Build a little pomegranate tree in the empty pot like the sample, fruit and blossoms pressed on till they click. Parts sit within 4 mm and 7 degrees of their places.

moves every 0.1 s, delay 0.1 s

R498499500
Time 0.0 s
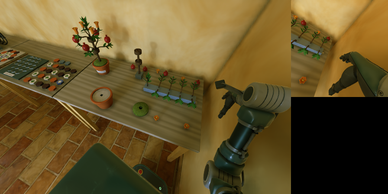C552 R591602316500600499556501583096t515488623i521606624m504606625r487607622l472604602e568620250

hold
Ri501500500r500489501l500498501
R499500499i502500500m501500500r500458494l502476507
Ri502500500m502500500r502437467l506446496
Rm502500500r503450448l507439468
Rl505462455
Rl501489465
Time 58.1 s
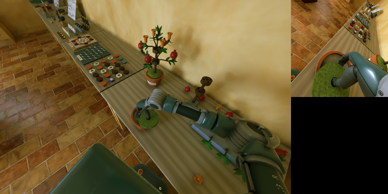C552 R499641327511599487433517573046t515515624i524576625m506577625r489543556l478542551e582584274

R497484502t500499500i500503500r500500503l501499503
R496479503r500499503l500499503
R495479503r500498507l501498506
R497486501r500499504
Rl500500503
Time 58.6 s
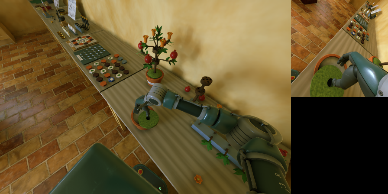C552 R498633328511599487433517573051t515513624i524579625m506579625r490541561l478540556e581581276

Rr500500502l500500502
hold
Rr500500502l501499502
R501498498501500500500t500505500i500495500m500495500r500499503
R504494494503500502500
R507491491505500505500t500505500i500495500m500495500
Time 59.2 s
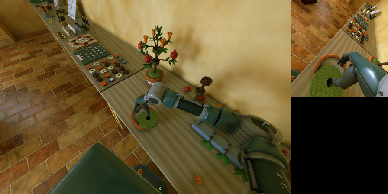C552 R499632328511599488433516573046t515516624i524577625m506577625r490540565l479539559e582580276

R509491489508500507500t500504500i500497500m500497500
R509492488510500509500i500499500m500499500r500500499
R509492488512500511500t500507499i500497500m500497499r500501498l500501498
R509493488512500511500t500501500i501500500m501500500r500501500l500501500e526512466
R510494488512500511500t500505500i500497500m500497500r500501500e524512464
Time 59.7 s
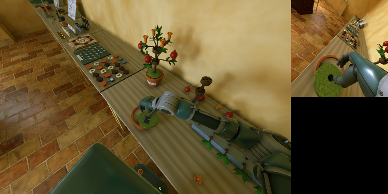C552 R502628324498600502432497574037t515521624i524573625m506573625r490540565l478539559e592584266

R509495487512500511500t500498500i500501500m500500501r500500501
R510496487512500511500t500498500l501499501
R510497487512500511500i500501500
R510498488512500511500
R509499488512500511500
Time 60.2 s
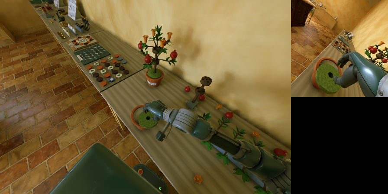C552 R508625318477594525436466570036t515521624i524572625m506572626r490540566l479539560e602591246

R509500488513500511500
R510501488513500511500
R510502487512500511500
R510502487512500511500
R509503488512500512500
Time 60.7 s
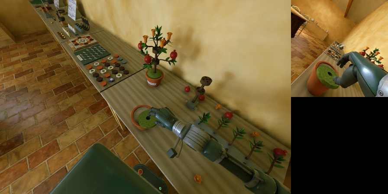C552 R513625313460581544445441559036t515521624i524572625m506572626r490540566l479539560e606598225

R509505488512500512500
R509506489512500511500
R509506489513500511500
R509508489512500511500
R508510490512500511500
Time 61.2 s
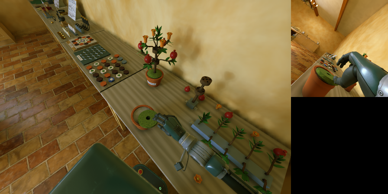C552 R517626308447562558458422546036t515521624i524572625m506572626r490540566l479539560e605602209

R506511492512500511500
R504512493511500510500
R503513495510500509500
R501513497507500507500
R499513499505500504500
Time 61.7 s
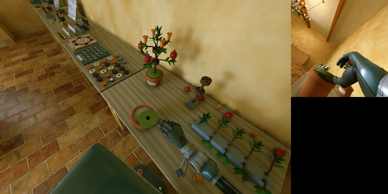C552 R521632304437538568474407527036t515521624i524572625m506572626r490540566l479539560e600607204

R498510500503500502500
hold
hold
hold
R495503504
R490506509
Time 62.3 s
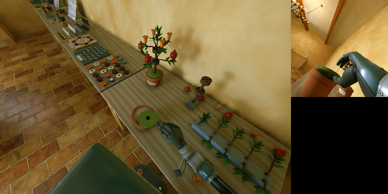C552 R520635304436533570477406524036t515521624i524572625m506572626r490540566l479539560e598610205

R487508513
R487507513
R490506510
R492504507501499500500
R494503505
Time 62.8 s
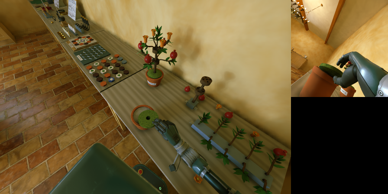C552 R516638309436533569477406524036t515521624i524572625m506572626r490540566l479539560e594614210

R494502504
hold
hold
R499500500
hold
hold
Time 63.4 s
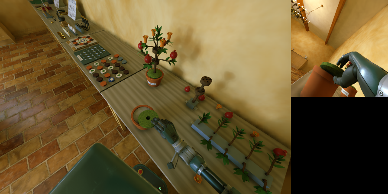C552 R514639311436533569477406523036t515521624i524572625m506572626r490540566l479539560e592615212

hold
R498499500
R498498500
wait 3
Rt500505500i500495500m500494500
hold
Ri500495500m500494500
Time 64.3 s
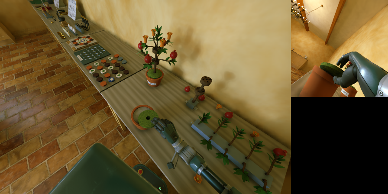C552 R514639311436533569477406523036t515521624i524572625m506572626r490540566l479539560e592615212

Rt500504500i500495500m500494500
Ri500495500m500494500
Rt500504500i500495500m500494499
Rt500504500i500495500m500494499
Rt500499500i500495500m500499500
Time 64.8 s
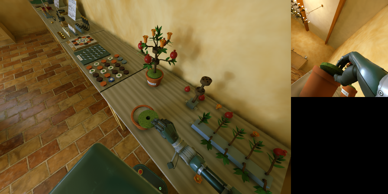C552 R514639311436533569477406523019t515528624i524563625m506561626r490540566l479539560e592615212

Ri500495500
Rt500505499i500499499m500497499
Rt501515496i499496498m500494497r500500498l500501498
Rt502522494i498493497m499491496r500500497l501500497
R499499500t502523493i498490497m499489495l501500497
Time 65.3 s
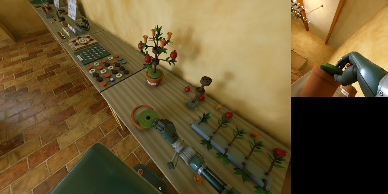C552 R514639311436533569477406523016t515529624i524560625m506559625r490540566l479539559e592615212

R499498500r500500497l501500497
R499493500t502521493i498489496r500500497
R499486499l500500498
R499484499r500500497l500500498
hold
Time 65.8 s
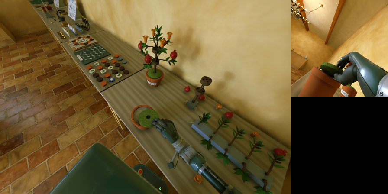C552 R514636311436533569477406523014t515530624i523559625m506559625r490540561l479539555e593615212

R498497500r500501497l500501498
hold
hold
Ri499490496r500501498l500501499
hold
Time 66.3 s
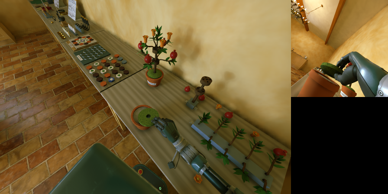C552 R514634311436533569477406523014t515530624i523559625m506559625r490541558l479540553e594614211

R499499500501500498500
R499497500502500496500r499501499l500501499
R499494499505500494500
R498493499507500492500
R498492499509500489500
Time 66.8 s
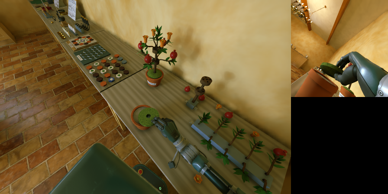C552 R514632311438534571471406519014t515530624i524559625m506559625r490542556l478542551e595613211

R498492499511500486500
R498491499513500485500
R498492499513500484500
R498493499513499484500
R498493498513499484500
